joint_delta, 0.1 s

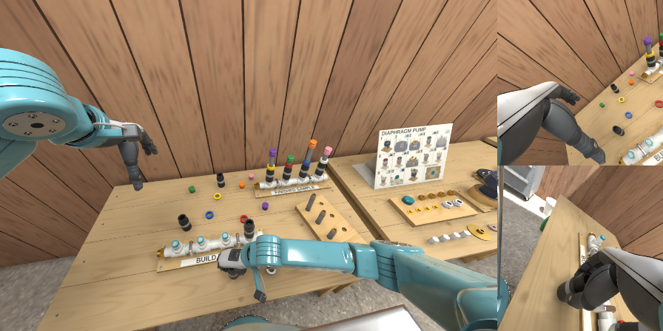R joints 32 28 -77 108 25 -52 15, 299 10 67, -1 0 -100, 44 90 0, 33, tips 16 21 125, 21 68 125, 4 69 125. L joints 79 41 -51 127 59 -109 67, 440 172 439, 0 0 -100, -100 0 0, 96, tips 15 12 123, 21 -106 124, 4 -106 125. Torso joints 399. Base. Camera 122 -14 701, 72 -13 -68, -17 -98 0

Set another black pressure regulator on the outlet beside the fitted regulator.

R617515454509702514331485t501510498i500495499m500497499 B500500500
